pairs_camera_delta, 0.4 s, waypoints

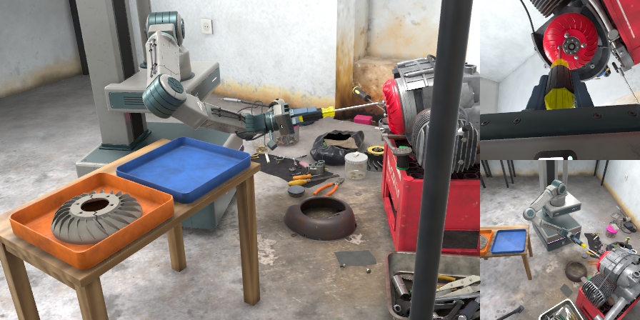R 236 -146 1619, 97 -16 -20, 26 52 82, 31. Base. Camera 952, -6 -91 -42

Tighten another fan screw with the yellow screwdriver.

position x=-7 y=+0 z=+1 rotation rx=+5.0 ry=-0.7 rz=-1.8 grip=-10 | base forward=+0 left=+0 turn_left=+0.0
